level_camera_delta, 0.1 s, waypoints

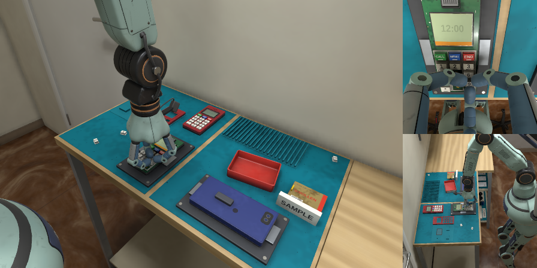R -103 442 459, 0 100 1, 41 1 -91, 9, tips 0 -13 132, 10 5 133, -12 7 133. Base. Camera 471, 2 61 79, 100 -4 0

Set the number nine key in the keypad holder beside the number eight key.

R500500500500499501505t500496500i503502500m497502500 B500500500
